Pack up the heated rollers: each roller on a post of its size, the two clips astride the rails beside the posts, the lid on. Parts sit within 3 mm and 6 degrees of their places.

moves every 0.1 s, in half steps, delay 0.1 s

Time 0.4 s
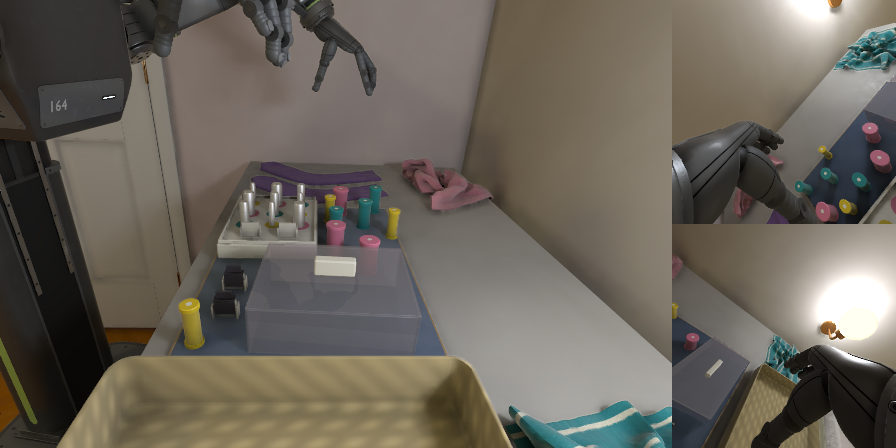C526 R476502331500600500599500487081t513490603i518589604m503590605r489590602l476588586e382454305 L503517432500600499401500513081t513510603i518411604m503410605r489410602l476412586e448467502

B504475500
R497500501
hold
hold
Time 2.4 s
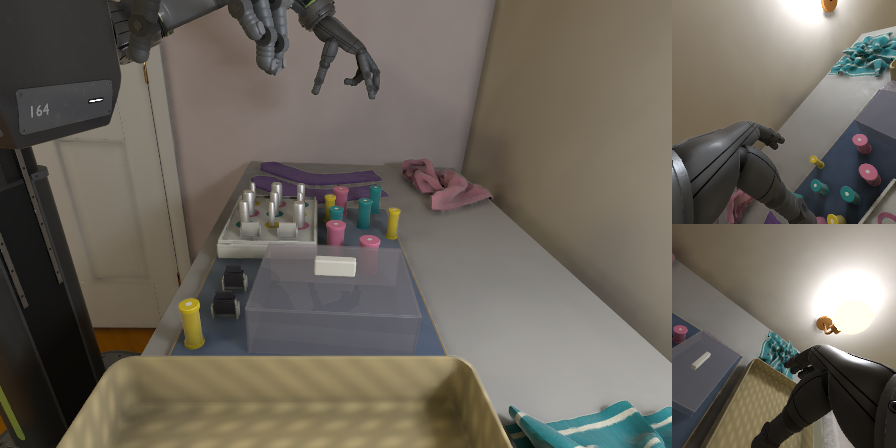C526 R476502320500600500599500487081t513490603i518589604m503590605r489590602l476588586e383454296 L504518421500600500401500513081t513510603i520411604m505410605r491464576l481461580e448468493

Ll500501480
Lr500500495l501500495
L502502501t500497501i500507501m500504500r500499496l500500497
L513512501500504500500t500491501i500512501m500510500
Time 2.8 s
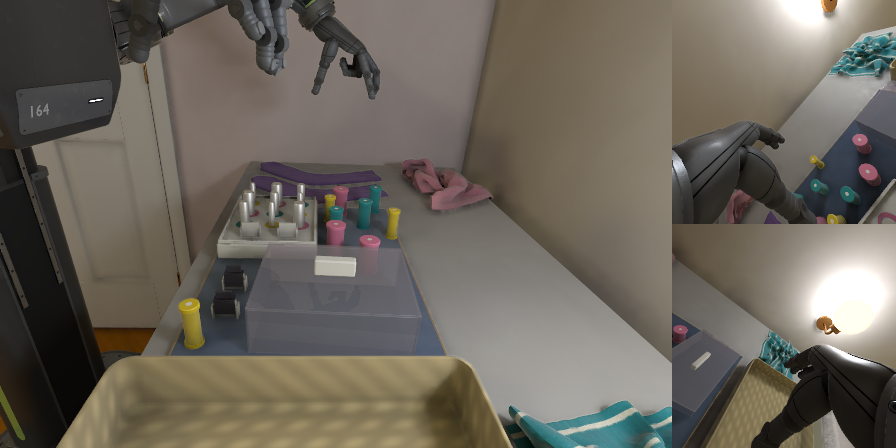C526 R476502320500600500599500487081t513490603i518589604m503590605r489590602l476588586e383454296 L504518421500600500401500513081t513511603i520411604m505411605r492467557l482468551e448468493

L530528501500510500500t500489501i500514500m500512500l500499499
L553552500499516497500t500488500i500512500m500512500
L572574500499522497500t500489500i500512500m500512500
L583594500498526496500t500488500i500506500m500512500
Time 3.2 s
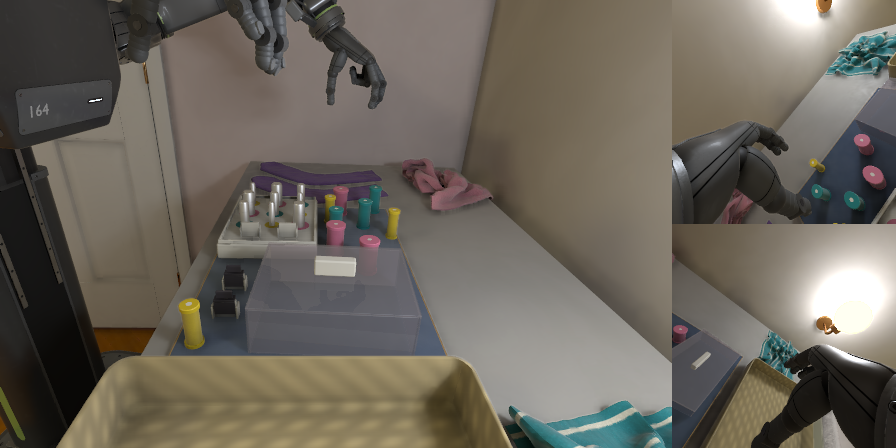C526 R476502320500600500599500487081t513490603i518589604m503590605r489590602l476588586e383454296 L509523420500600500402500518058t513497605i520429605m505425605r492466555l482467550e450470492

L585608501498530496500t500494500i500505500m500505500e535570476
L581618500499530495500t500496500m500505500e535576472
L573624501499532495500t500496500e531578470
L562630501499532495500t500495500i500502500e526582471
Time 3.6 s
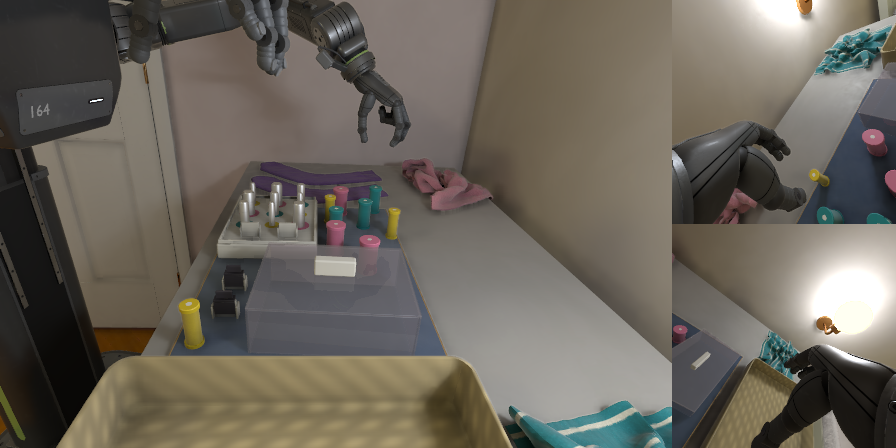C526 R477502320500600500599500487081t513490603i518589604m503590605r489590602l476588586e383454296 L523540420501600499406501534042t513489605i520435605m505434605r492466555l482467550e455481489

L549632503499530495500t499500500i500501500
L534620501499526495500t500499500
L520600502498522496500
L509568501
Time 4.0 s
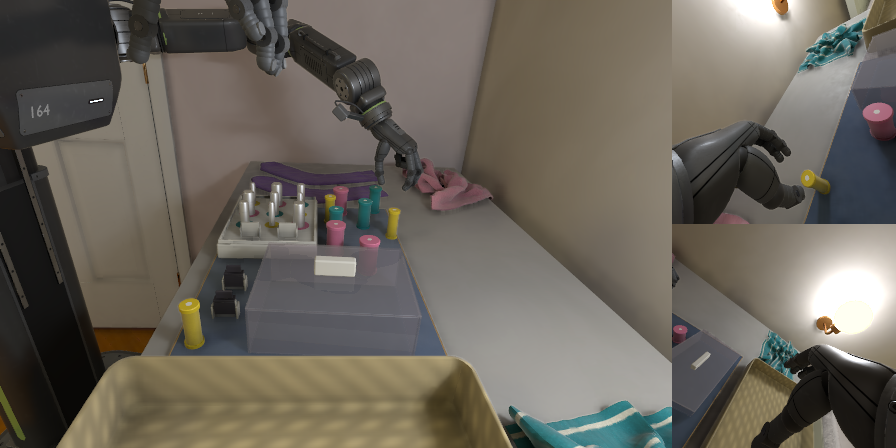C526 R477502320500600500599500487081t513490603i518589604m503590605r489590602l476588586e383454296 L530558420502600499412502547038t512486605i520436605m505436605r492466555l482467550e459494484

L502542501499508497500
L499520502499504497500
hold
hold
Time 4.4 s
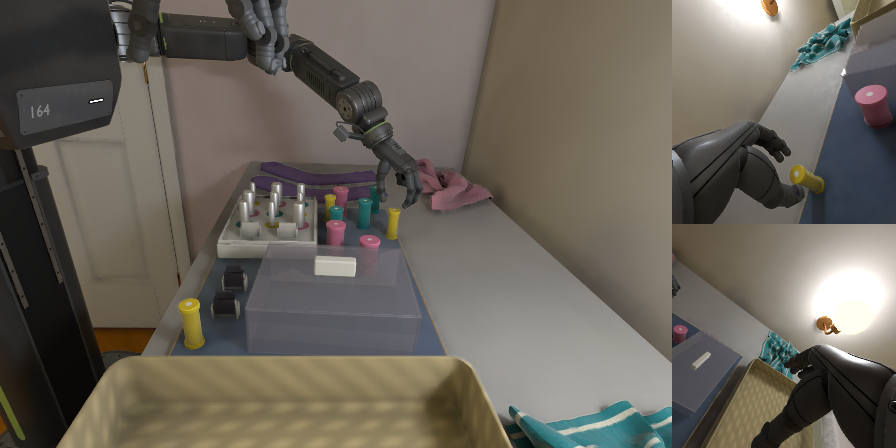C526 R476502320500600500599500487081t513490603i518589604m503590605r489590602l476588586e383454296 L532567420503600498415504553037t513485605i520436605m505436605r492466555l482467550e460500483

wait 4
L496498502
hold
hold
L496498502
hold
hold
L500518500t500499500i500501500m500501500
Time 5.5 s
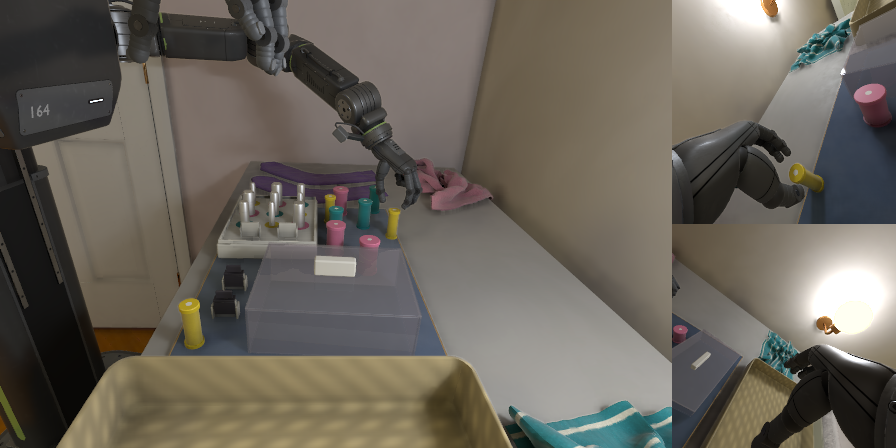C526 R476502320500600500599500487081t513490603i518589604m503590605r489590602l476588586e383454296 L532568420503600498415504553037t513485605i520436605m505436605r492466555l482467550e460500484

L503536499t500495500i500505500m500505500
L503544499m500505500
L500536500t500495500i500505500m500505500
L497522501t500495500i500505500m500505500
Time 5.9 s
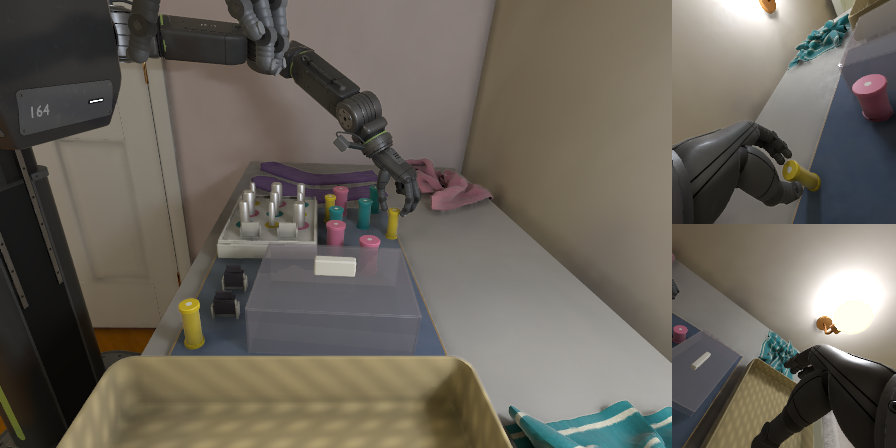C526 R476502320500600500599500487081t513490603i518589604m503590605r489590602l476588586e383454296 L532573420503600498415504553028t513481605i520441605m505440605r492466555l482467550e460503482

L497510501t500496500i500505500m500505500
Lt500495500i500505500m500505500
Lt500495500i500505500m500505500
Lt500495500i500505500m500505500
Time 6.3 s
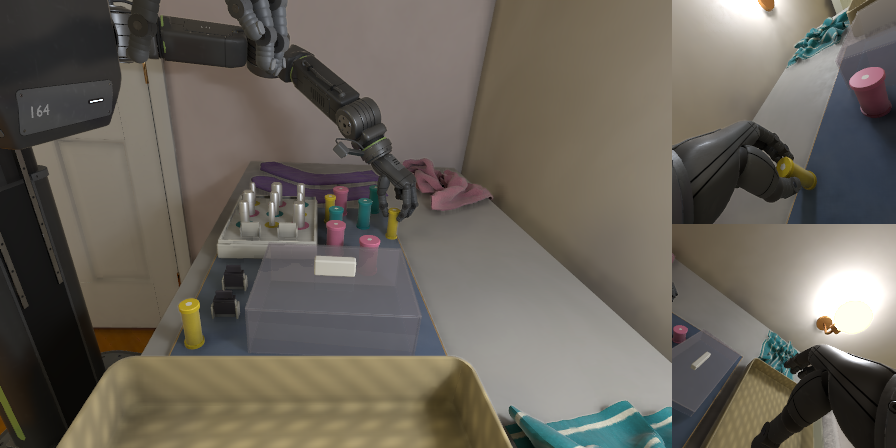C526 R476502320500600500599500487081t513490603i518589604m503590605r489590602l476588586e383454296 L532575420503600498415504553017t513476605i520446605m505446605r492466555l482467550e460505482

L497496501t500500499i500501500m500503500
L496484502t500493498i500503499m500502499
L495468501t501487496i499505498m500504497r500500498l500500498e501478503
L484442504500502500500t501483495i499507498m499506497e497462517
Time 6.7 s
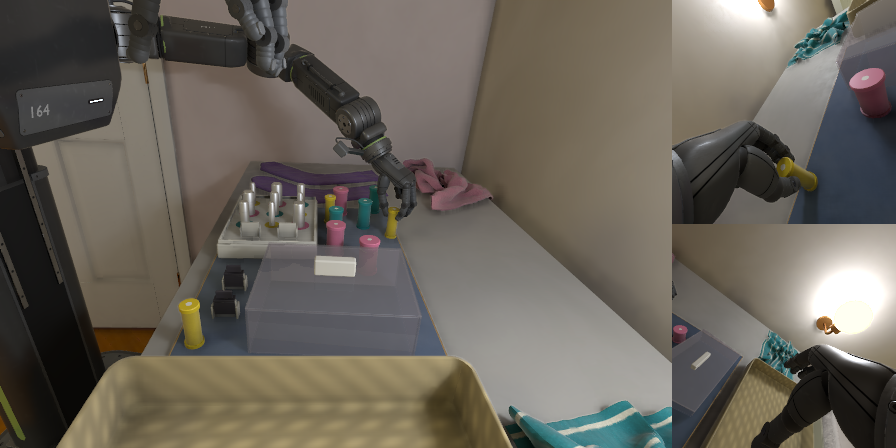C526 R477502320500600500599500487081t513490603i518589604m503590605r489590602l476588586e383454296 L532574420503600498415504553015t513476605i520448606m505448606r492466555l482467550e460504482

L469420505500504500500i499507497r500500497l501500498e492450530
L441410510500506500500i499508497m500507497l501499498e482442552
L418412515500506500500r500500498e471438566
L395424518500506500500r500500498l500500498
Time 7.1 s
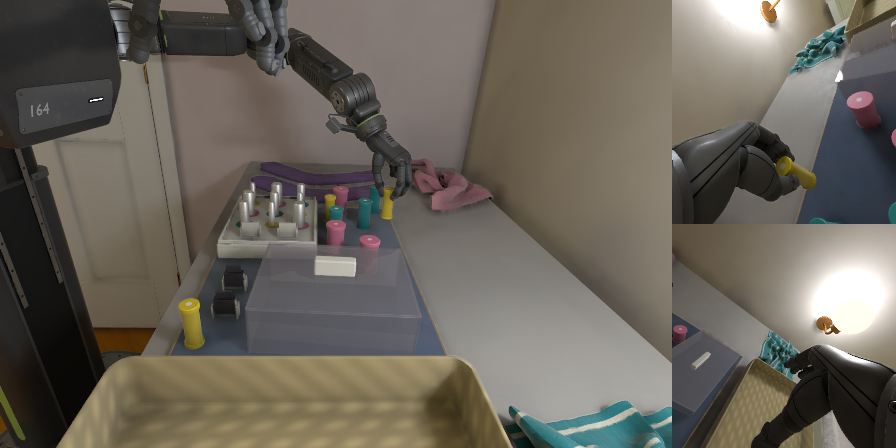C526 R476502320500600500599500487081t513490603i518589604m503590605r489590602l476588586e383454296 L528564421504600498416504554013t512474604i520448605m505448605r492466552l482467547e458497486

L381436519499506502500
L372452521t502485495r500500498l500500498
L368464521501506503500
L368476521501506503500r500500498l500499498e454488568
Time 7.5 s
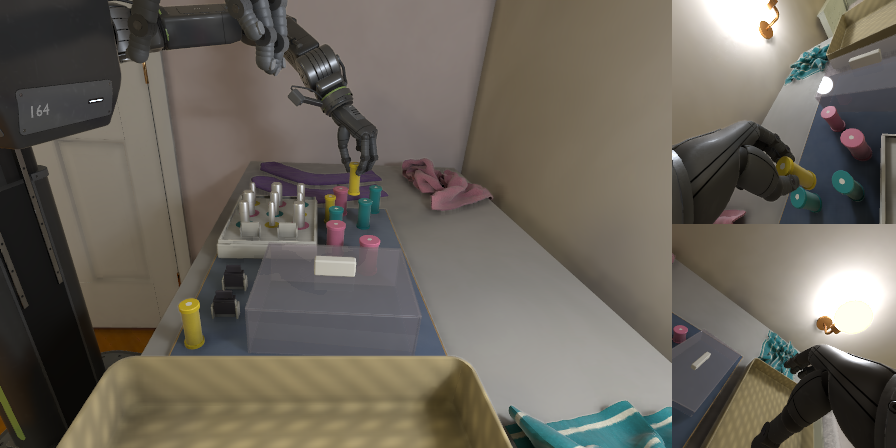C526 R476502320500600500599500487081t513490603i518589604m503590605r489590602l476588586e383454296 L509552424504600497418505557013t513474604i520448605m506448605r492466550l482466545e452489499

L371486520501506503500e456494560
L389500517499506502500e464500546
L411512513r500499499l500499499
L442518508
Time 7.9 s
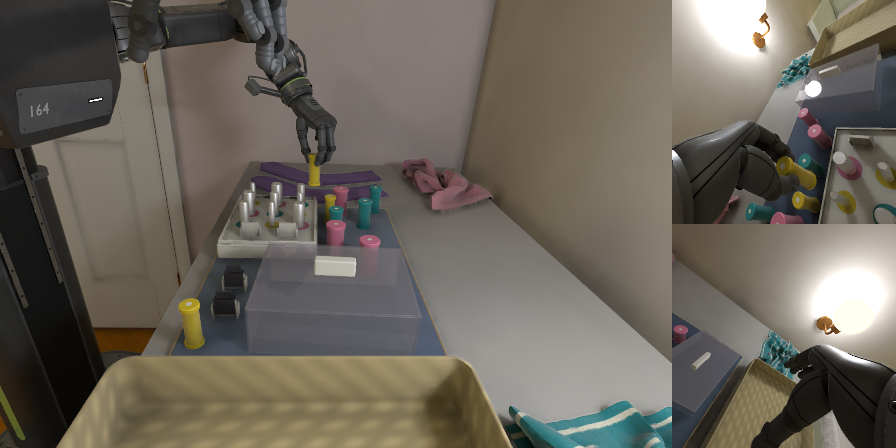C526 R476502320500600500599500487081t513490603i518589604m503590605r489590602l476588586e383454296 L490550426504600497420505560013t513474604i520448605m506448605r492466548l482466543e444488509

L467520504
hold
Lr500499499
hold
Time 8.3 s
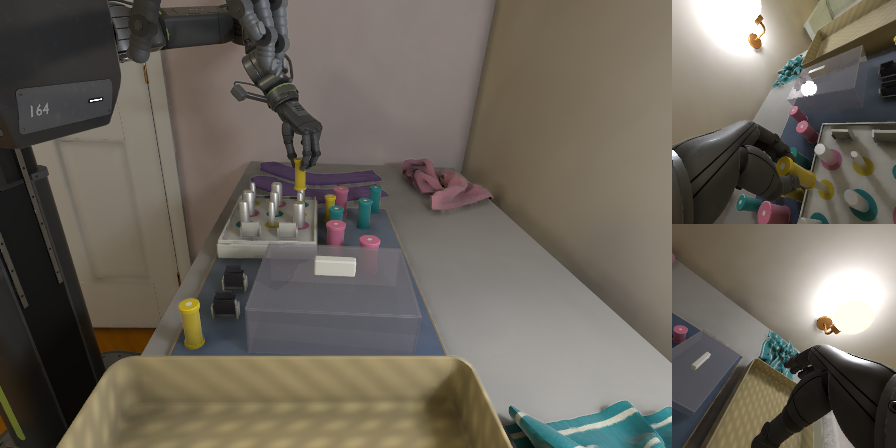C526 R477502320500600500599500487081t513490603i518589604m503590605r489590602l476588586e383454296 L484553427503600497420504560013t513474604i520448605m506448605r492465548l482465543e442490512

hold
L497504501
L499510502
L499520502
L497528501
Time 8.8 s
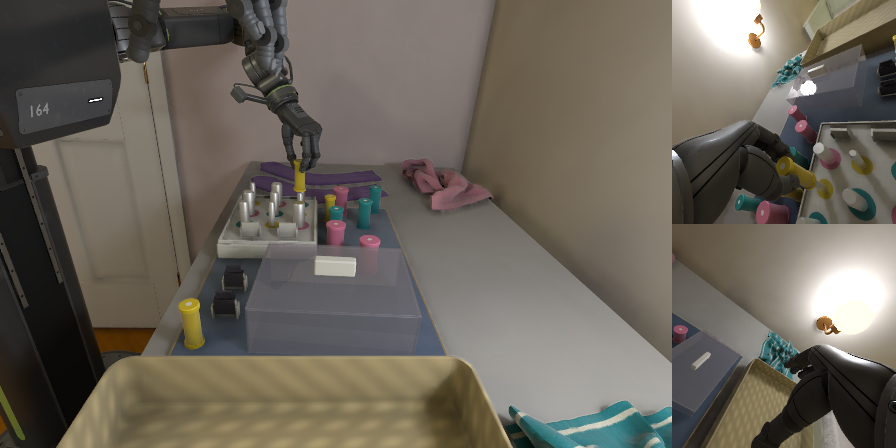C526 R476502320500600500599500487081t513490603i518589604m503590605r489590602l476588586e383454296 L484554427503600497420504560013t513474604i520448605m506448605r492464547l482465543e443490512

L497540501
L497548501
L497552501
L497550501
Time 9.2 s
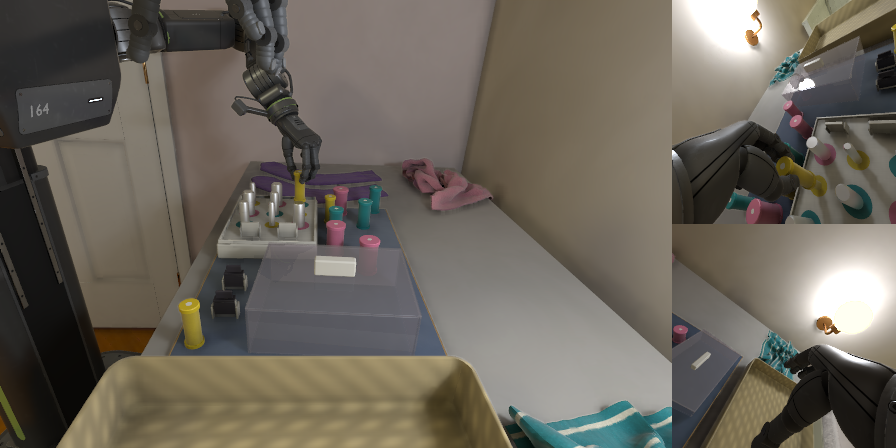C526 R476502320500600500599500487081t513490603i518589604m503590605r489590602l476588586e383454296 L484561427503600497420504560013t513474604i520448605m506448605r492464547l482465543e443494511

L497538501
L499526502
hold
hold
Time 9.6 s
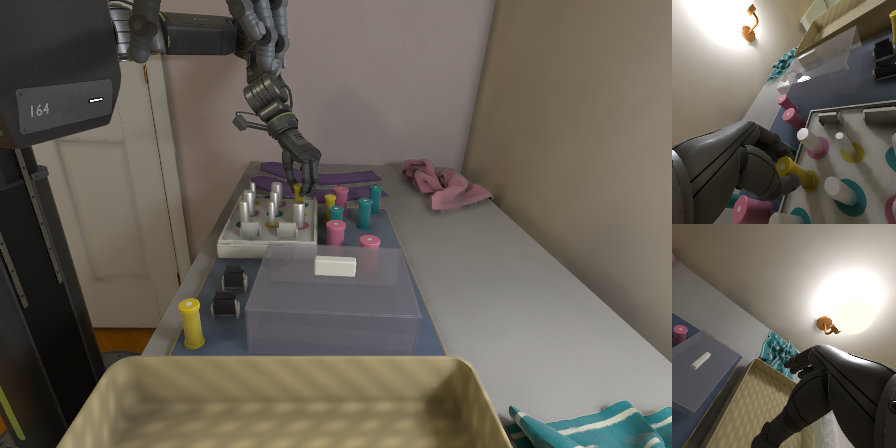C526 R476502320500600500599500487081t513490603i518589604m503590605r489590602l476588586e383454296 L484567427503600497420504560013t513474604i520448605m506448605r492464547l482465543e444498511

hold
L497500501
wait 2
Lt501493498i499504499m500504499
L497500501t499500500i500501500m500501500
Lt500501500i500499500m500499500
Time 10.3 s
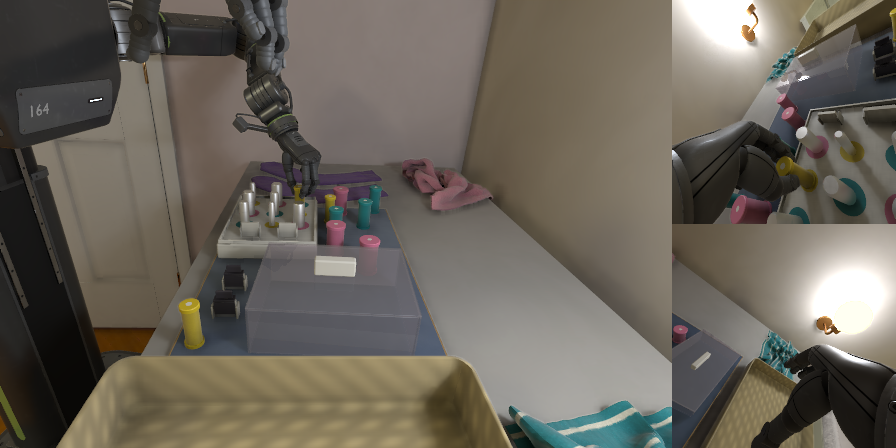C526 R476502320500600500599500487081t513490603i518589604m503590605r489590602l476588586e383454296 L484567427503600497420504560013t513474604i520448605m506448605r492464547l482465543e445498511

Lt500501500i500498500m500498500
Lt500501500i500498500m500498500
Lt500502500i500497500m500497500
L499496502t500508500i500492500m500491500r500500502l500501503
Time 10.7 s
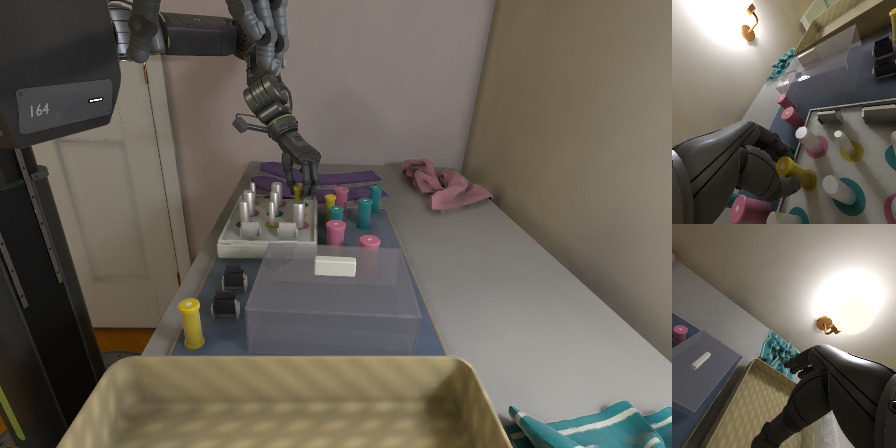C526 R476502320500600500599500487081t513490603i518589604m503590605r489590602l476588586e383454296 L484568427503600497420504560018t513476605i521446605m506446605r492464547l482465543e445498511

L499492502t500513500i500487500m500486500r500501503
L499480502t500512500i499487500m500487500r500501506l501502505e499480502
L499466497t500508500r500501505l500500503
L509452489l500500502
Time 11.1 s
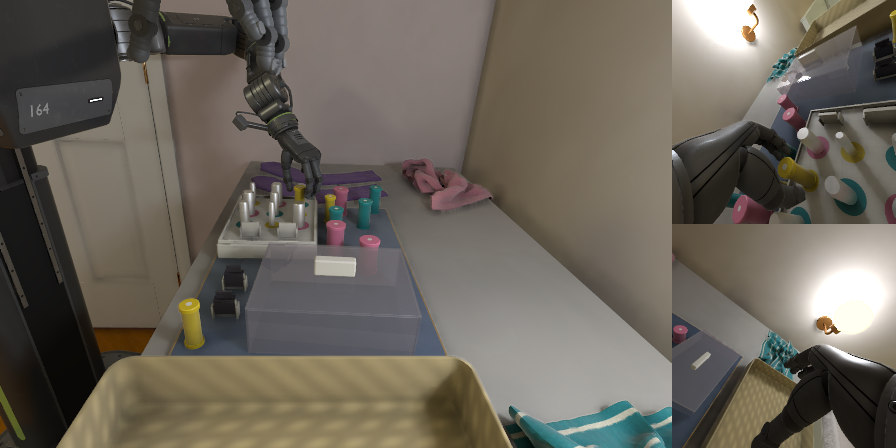C526 R476502320500600500599500487081t513490603i518589604m503590605r489590602l476588586e383454296 L484566427503600497420504560044t513489605i520432605m506432606r492466552l482467547e444498511

L520446473i500499500l500500501
L543452446r500500502l500500501
L559466421l500500501
L573486406l501501502
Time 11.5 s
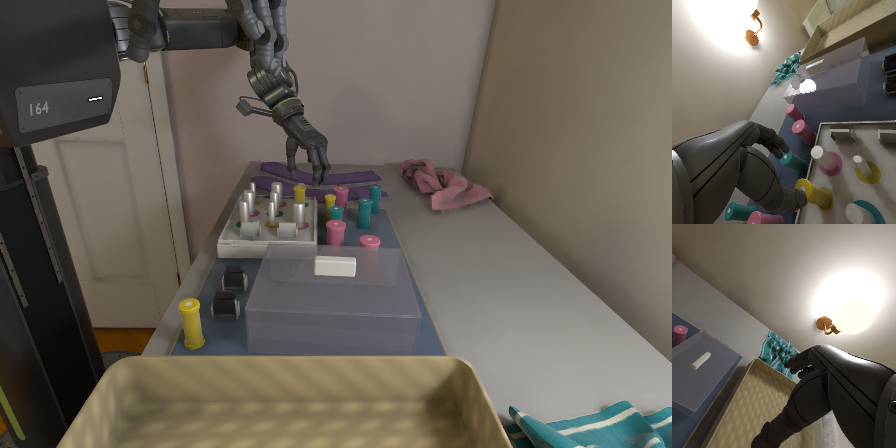C526 R476502320500600500599500487081t513490603i518589604m503590605r489590602l476588586e383453296 L488558422503600497420504560049t513491605i520430605m506430605r492466555l482466549e446493508

L578502397e560500389
L582514395e555508381
L582522395e548516377
L580528398e540522375
